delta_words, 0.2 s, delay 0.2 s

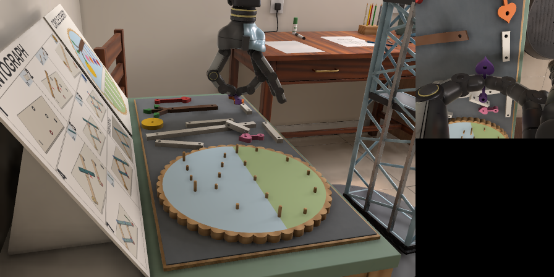R 77 293 911, -4 100 -2, 99 4 9, 0, tips 0 -12 158, 30 109 168, 0 9 160, -30 110 168. Camera 1123, 1 42 91, 100 -2 0

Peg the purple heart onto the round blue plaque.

R left 13 up 17 near 59 tipnear 7 cw 16 tipleft 9t500501499i500500500m500498499r500500500
